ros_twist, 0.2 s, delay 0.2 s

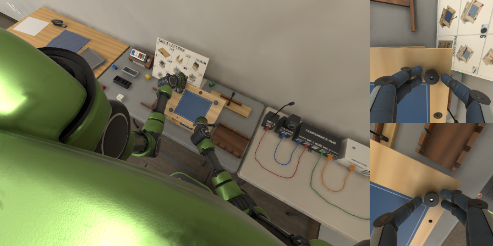R 471 122 893, 35 -1 -94, -82 -50 -30, 33, tips 0 -26 146, 12 24 147, -12 25 146. L 633 360 951, 35 0 -94, 93 -9 34, 33, tips 0 26 145, 12 -24 146, -12 -24 146. Base. Camera 85 31 1792, 36 20 -91, 50 -87 0

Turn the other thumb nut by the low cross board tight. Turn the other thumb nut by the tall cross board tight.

right_twist: {linear: {x: -0.003, y: 0.002, z: 0.002}, angular: {x: 0.05, y: -0.01, z: -0.08}}
right_gripper: {position: 0.025}
right_thumb: {thumb_x: 0.000, thumb_y: 0.023, thumb_z: 0.002}
right_index: {index_x: 0.000, index_y: -0.019, index_z: -0.001}
right_middle: {middle_x: 0.000, middle_y: -0.021, middle_z: 0.000}
left_twist: {linear: {x: 0.003, y: 0.000, z: 0.004}, angular: {x: 0.04, y: 0.01, z: -0.12}}
left_gripper: {position: 0.026}
left_thumb: {thumb_x: 0.000, thumb_y: -0.020, thumb_z: 0.003}
left_index: {index_x: 0.000, index_y: 0.015, index_z: 0.000}
left_middle: {middle_x: 0.000, middle_y: 0.018, middle_z: 0.000}
cmd_vel: {linear: {x: 0.000, y: 0.000}, angular: {z: 0.00}}
